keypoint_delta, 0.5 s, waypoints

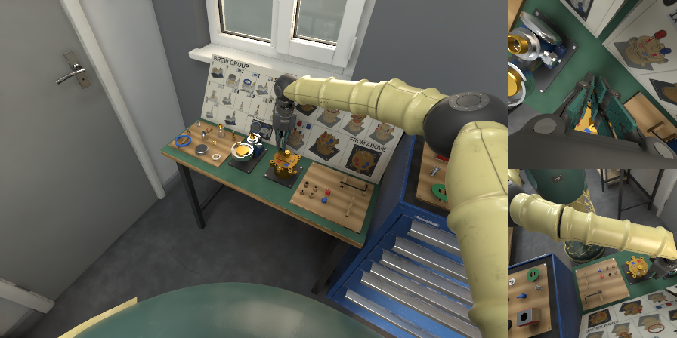R 107 632 716, -1 100 -1, 100 1 -8, 8. Camera 1472, 0 74 67, 100 0 0

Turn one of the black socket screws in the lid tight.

R488500497490500481513500522
